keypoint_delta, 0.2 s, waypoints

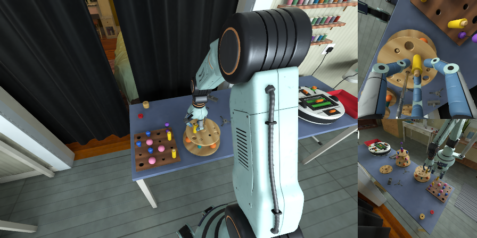R 89 589 487, 0 100 0, -34 0 94, 33, tips 0 -25 146, 21 12 147, -21 12 147. Base. Camera 745, 0 74 67, 100 0 0

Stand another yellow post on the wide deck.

R500496500501501496499501504t500500500i501501500m499501500
